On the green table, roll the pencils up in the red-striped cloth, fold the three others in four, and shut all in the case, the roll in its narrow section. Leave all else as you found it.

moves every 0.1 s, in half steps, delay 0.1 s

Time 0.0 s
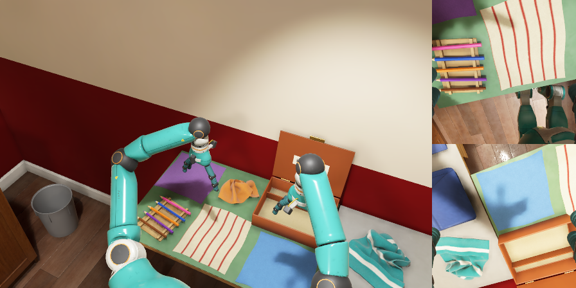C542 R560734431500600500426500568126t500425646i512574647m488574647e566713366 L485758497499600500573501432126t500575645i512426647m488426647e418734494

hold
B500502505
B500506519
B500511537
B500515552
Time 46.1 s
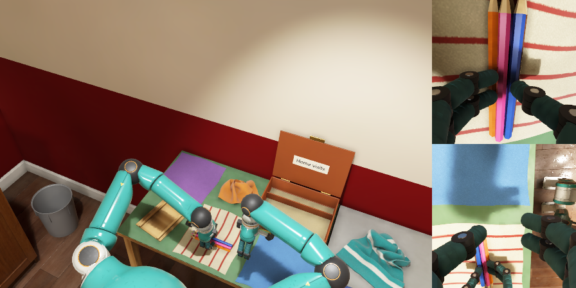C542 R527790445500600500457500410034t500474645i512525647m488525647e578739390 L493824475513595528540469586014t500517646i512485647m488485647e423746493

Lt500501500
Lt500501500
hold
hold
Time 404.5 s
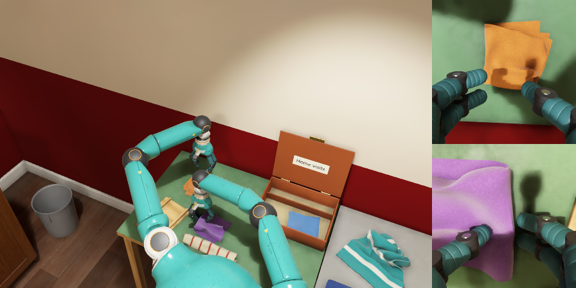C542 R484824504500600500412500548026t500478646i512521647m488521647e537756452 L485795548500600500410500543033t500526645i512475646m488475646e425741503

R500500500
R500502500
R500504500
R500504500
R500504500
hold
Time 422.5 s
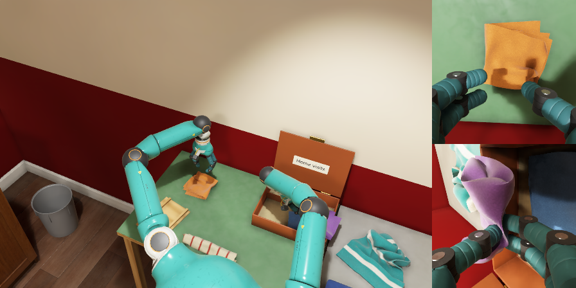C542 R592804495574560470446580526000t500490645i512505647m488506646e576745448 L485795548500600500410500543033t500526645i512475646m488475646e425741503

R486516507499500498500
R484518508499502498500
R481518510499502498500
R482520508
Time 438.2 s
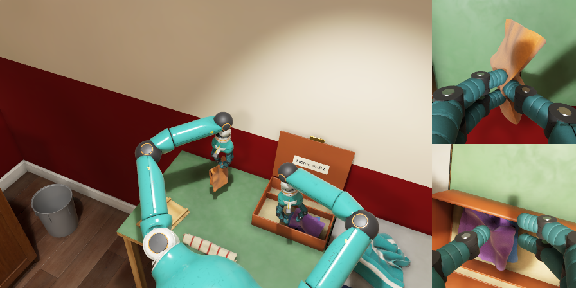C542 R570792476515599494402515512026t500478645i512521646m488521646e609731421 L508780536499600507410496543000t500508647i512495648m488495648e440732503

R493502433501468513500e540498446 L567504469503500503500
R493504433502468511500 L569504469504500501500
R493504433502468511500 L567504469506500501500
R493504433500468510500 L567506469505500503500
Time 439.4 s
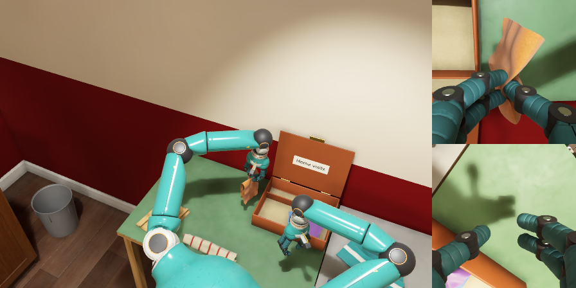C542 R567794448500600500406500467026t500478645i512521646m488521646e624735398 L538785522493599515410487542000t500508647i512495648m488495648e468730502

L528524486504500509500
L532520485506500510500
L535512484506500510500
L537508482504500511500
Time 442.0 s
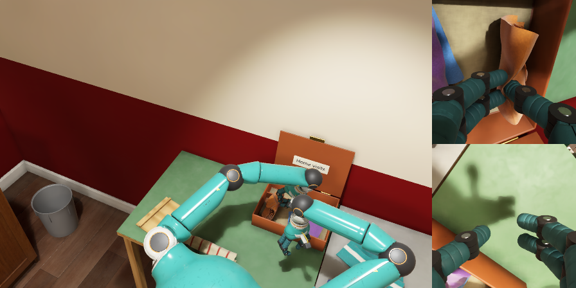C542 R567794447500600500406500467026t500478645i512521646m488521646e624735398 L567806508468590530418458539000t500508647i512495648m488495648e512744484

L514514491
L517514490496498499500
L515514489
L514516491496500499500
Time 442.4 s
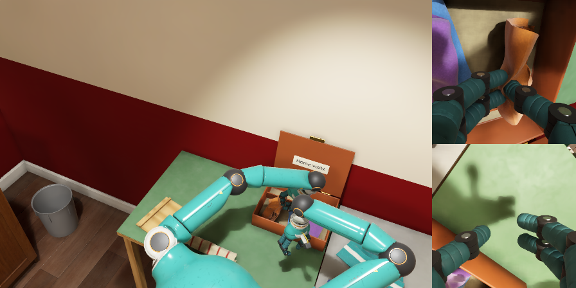C542 R567794447500600500406500467026t500478645i512521646m488521646e624735398 L570809506468591528418459539000t500508647i512495648m488495648e515748482

L514516491496500499500
L512516491495498497500
L512518491495498495500
L510518494495498495500
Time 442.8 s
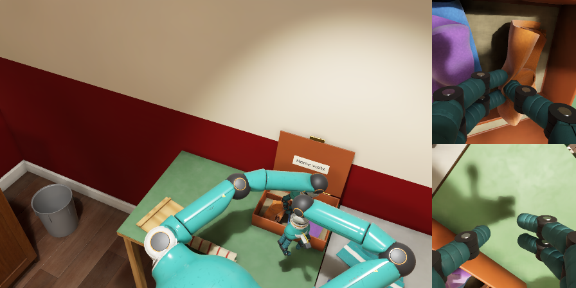C542 R567794447500600500406500467026t500478645i512521646m488521646e624735398 L573813504470592524416462540000t500508647i512495648m488495648e517751480

L510516494495500495500
L507510496495500497500
L505506497497500497500
L502504499
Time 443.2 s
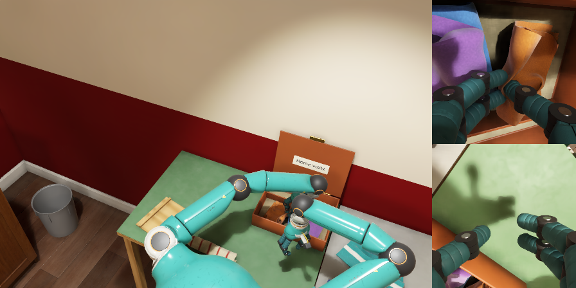C542 R567794447500600500406500467026t500478645i512521646m488521646e624735398 L575816503472594521415466541000t500508647i512495648m488495648e517753481

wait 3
Lt500484492i500512494m500512494
Lt500496496i500501497m500501497
Lt500508499i500489499m500489499
Lt500513499i500485499m500485499
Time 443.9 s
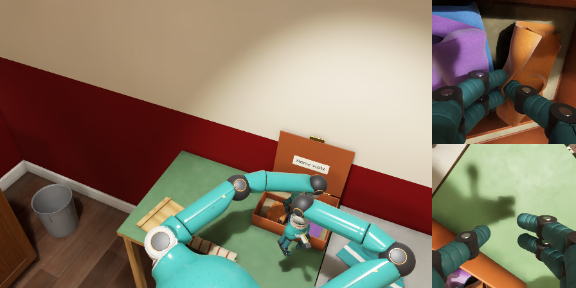C542 R567794447500600500406500467026t500478645i512521646m488521646e624735398 L575816503472594521415466541000t500509645i512493646m488494646e517753481

Lt500514500i500484500m500484500
Lt500508500i500491500m500491500
Li500497500
hold
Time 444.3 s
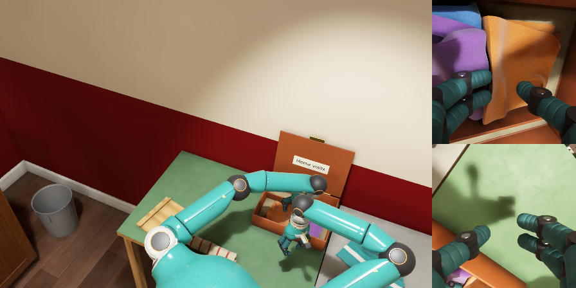C542 R567794447500600500406500467026t500478645i512521646m488521646e624735398 L575816503472594521415466541024t500521645i512480646m488480646e517753481

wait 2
L504500499
L512502495497500495500
L519502490496500491500
L519498490495500486500
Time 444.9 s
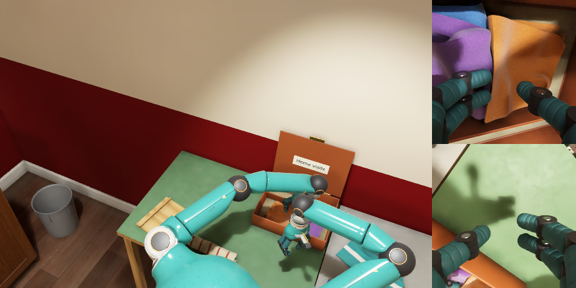C542 R567794447500600500406500467026t500478645i512521646m488521646e624735398 L578816502476595519414470541024t500521645i512480646m488479646e518753480

L519496490495500485500
L518492492496500483500
L516488492495500485500
L512482495495500488500
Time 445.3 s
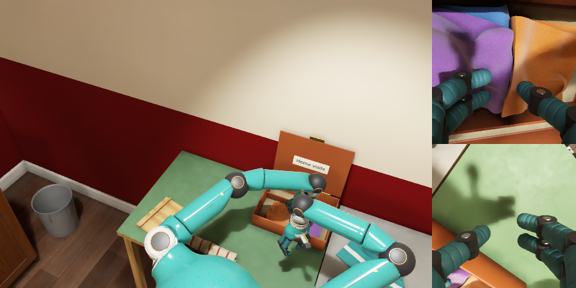C542 R567794447500600500406500467026t500478645i512521646m488521646e624735398 L582815500487598516411481542024t500521645i512480646m488479646e515751483

L507480496494500490500
L503478497496500493500
L500476498497500493500
L500476498497500493500
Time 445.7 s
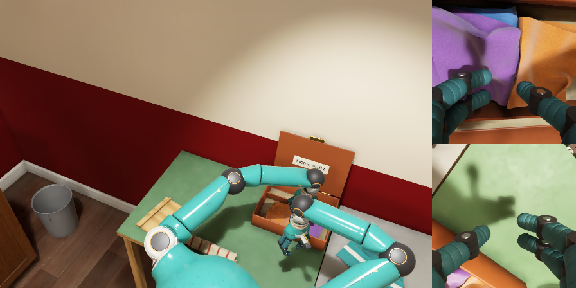C542 R567794447500600500406500467026t500478645i512521646m488521646e624735398 L583810499493599513410488542024t500521645i512480646m488479646e512748485

L500478498497500493500
L500478498497500493500
L492476498497502495500
L476476505497504497500
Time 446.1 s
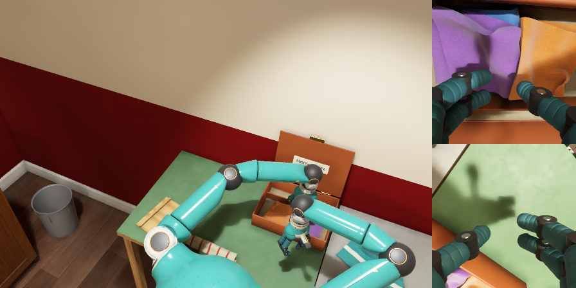C542 R567794447500600500406500467026t500478645i512521646m488521646e624735398 L582805498498599511410493543024t500521645i512480646m488479646e509745487

L459474509496508499500
L443466513495510497500
L432460517495512497500e423462539
L426458517495512497500
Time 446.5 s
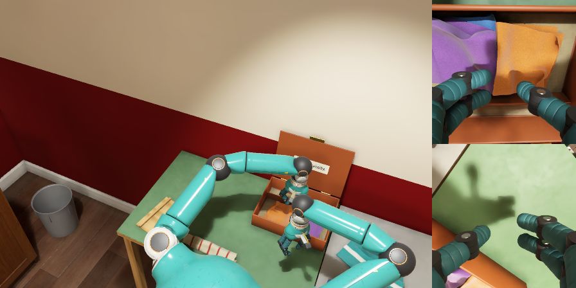C542 R567794448500600500406500467026t500478645i512521646m488521646e624734398 L571798501501600508413497549024t500521645i512480646m488479646e495738495

L423464515494514499500
L419472514494518501500
L417478511496520501500
L418486509498520501500
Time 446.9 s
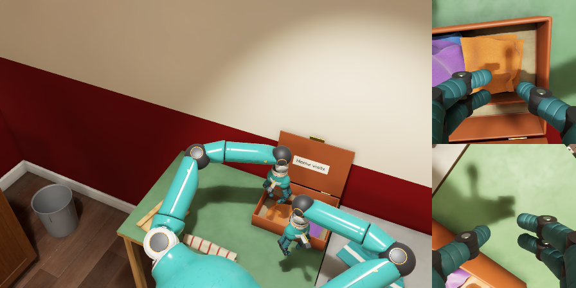C542 R567794447500600500406500467026t500478645i512521646m488521646e624734398 L554791504502600504420499560024t500521645i512480646m488479646e477734502

L416494509500520502500
L414496508500522502500
L414496508497522503500
L414496508497522503500
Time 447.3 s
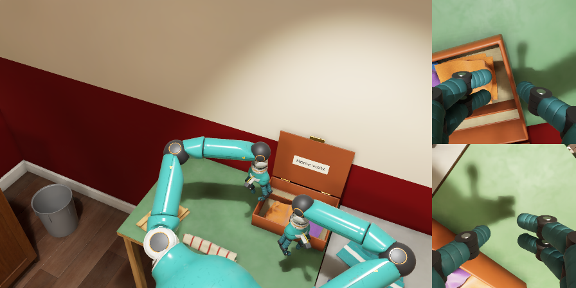C542 R567794447500600500406500467026t500478645i512521646m488521646e624734398 L535790506502600503431499572024t500521645i512480646m488479646e458734505

L414496506497520503500
L414494506500520502500
L416494509500522502500e420502489
L416496509497522503500
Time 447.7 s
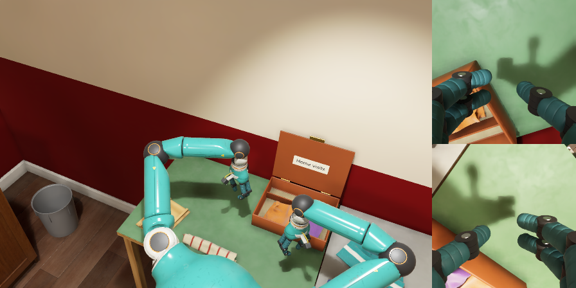C542 R567794447500600500406500467026t500478645i512521646m488521646e624734398 L516789507502600502444499583024t500521645i512480646m488479646e440735505

L419496505497520503500
L424496507500518502500
L439496506500516502500
L456498504500512502500
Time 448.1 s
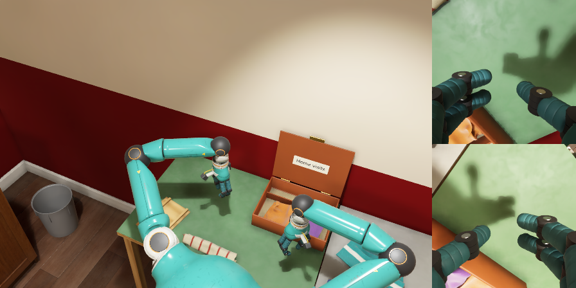C542 R567794447500600500406500467026t500478645i512521646m488521646e624734398 L500788509501600501456500590024t500521645i512480646m488479646e425738501

L475500502500506502500
hold
hold
L500500500
hold
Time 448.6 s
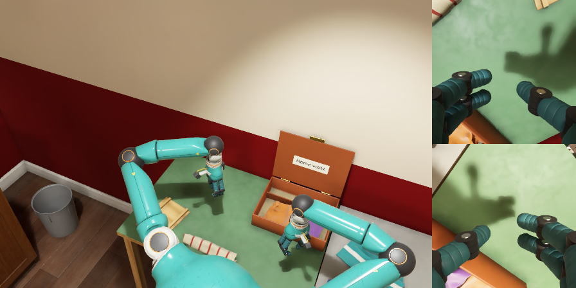C542 R567794447500600500406500467026t500478645i512521646m488521646e624734398 L497788509500600500458500591024t500521645i512480646m488479646e422739500

Rt500498501i500503501m500502501
Rt500485505i500515504m500515504
Rt500470505i500532504m500531504
Rt500456500i500545500m500545500
Rt500461496i500536497m500536497
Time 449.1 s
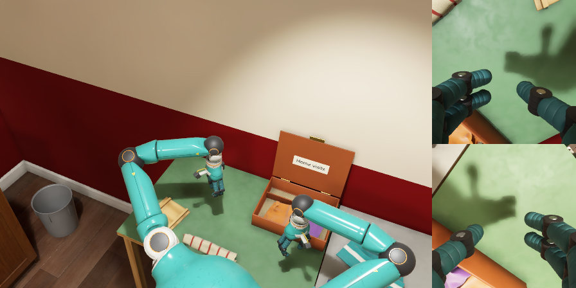C542 R567794447500600500406500467066t500458650i512541651m488541651e624734398 L497788509500600500458500591024t500521645i512480646m488479646e422739500

Ri500525495m500525495
Ri500512497m500512497
Rt500495499
hold
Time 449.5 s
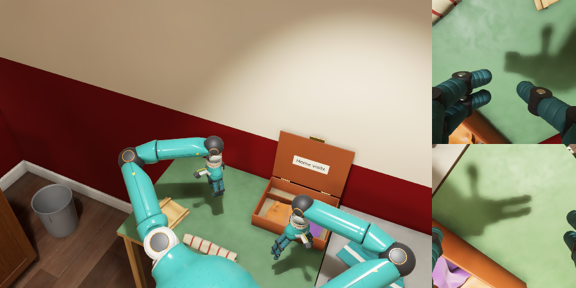C542 R567794447500600500406500467126t500426646i512573647m488573647e624734398 L497788509500600500458500591024t500521645i512480646m488479646e422739500

hold
R489500504500494500500t500509500i500491500m500491500 L493500503500504500500
R476500507500490500500t500513500i500488500m500488500e490490518 L486500507500506500500
R460502511500486500500i500488500m500489500e480486532 L479500511500508500500
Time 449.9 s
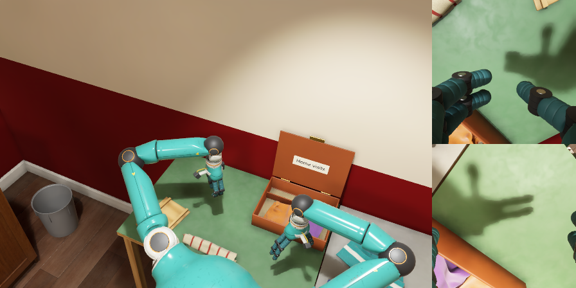C542 R566794448500600500407500464123t500429647i512569647m488569647e622734401 L496788509500600500460500592024t500521645i512480646m488479646e421739500

R452502513500482500500t500508499i500489500m500490500 L474500514500512500500
R447502514500482500500t500506500i500489500m500489500 L472500516500514500500
R445500516500482500500t500506500i500489500m500489500 L472500516500512500500
R445500516500480500500t500506500i500489500m500490500 L472500516500512500500
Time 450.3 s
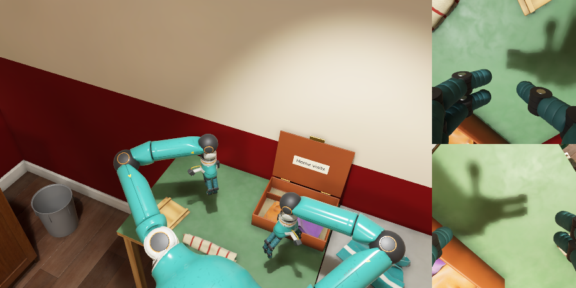C542 R555795451500600500412500453098t500440646i512555647m488555647e616732411 L490788512500600500468500595024t500521645i512480646m488479646e416741498

R445502516500480502500t500507499i500489497m500489498 L470500515500514500500
R445502516501480502500t500507499i500489493m500489494e463492543 L470500515500514500500
R445502514502480500500t500508499i500488487m500488489e462490540 L472500516500512502500
R445502514500480500500t500509498i500495493m500491489e459494542 L472500514500512502500
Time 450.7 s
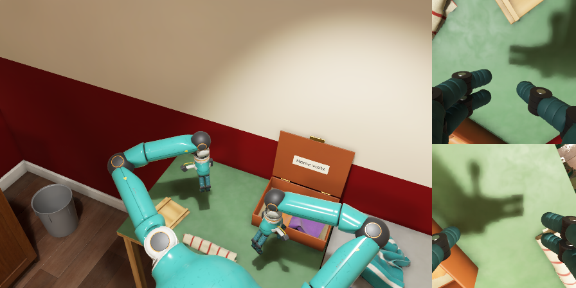C542 R543795454500600500420500440075t500449645i512540642m488541644e608730421 L484788516500600500478500597024t500521645i512480646m488479646e412742496

R445504516500480500500t500509495i500496493m500496493 L472502514500514500500
R447504516500480500500t500509492i500497496m500497495 L472500514502514500500
R447506514500480502500t500509490i500497496 L472500514502514500500
R445508514500482502500t500505494 L470500513500514500500
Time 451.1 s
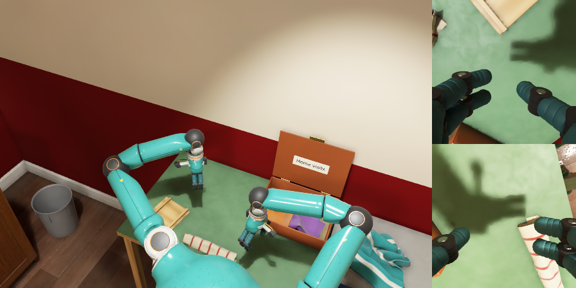C542 R531796458501600500430500428056t500460639i512534633m488534634e599731430 L478788519500600500488500599024t500521645i512480646m488479646e408744494

R445510516502484500500t500503495m500500499e453502534 L470500513500514500500
R447514514502486500500t500502497e452500530 L470500515500514500500
R447516514500488500500t500501502i500498499m500498499 L468500513500516500500
R449516515500488500500t500499501i500501500m500500499 L468500513500516500500
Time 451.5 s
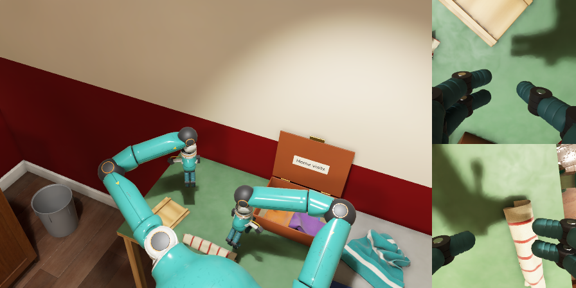C542 R519798461500600500439500421051t500465633i512533632m488533632e588732437 L471788522500600500499500600024t500521645i512480646m488479646e404745491

R449518515500488500500t500500499i500499500 L470500513500516500500
R447520514500488502500t500501496i500501500m500501500 L470500513500516500500
R447520514501488502500e454510522 L471500512502516500500
R450520513502488500500 L471500512501516502500
